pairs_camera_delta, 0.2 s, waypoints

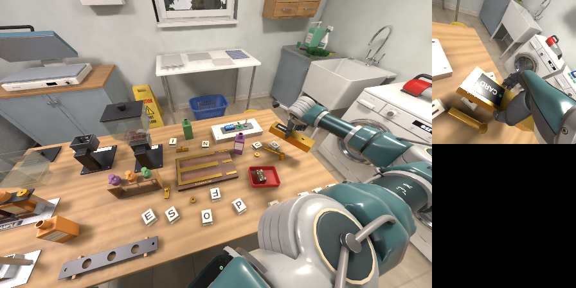R 373 -56 726, 1 68 73, 68 -54 50, 52, tips 15 14 124, 24 81 125, 7 81 125, -9 41 58, -21 41 52. Base. Head -41 47. Camera 635, 0 -68 -73

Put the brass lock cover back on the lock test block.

position x=-43 y=-23 z=+11 rotation rx=+0.2 ry=-7.2 rz=-7.0 grip=-15 thumb thumb_x=+2 thumb_y=+33 thumb_z=-9 index index_x=-1 index_y=-16 index_z=-2 middle middle_x=-1 middle_y=-20 middle_z=-6 ring ring_x=-1 ring_y=+1 ring_z=-1 little little_x=+0 little_y=+1 little_z=-1 | base forward=+0 left=+0 turn_left=+0.0
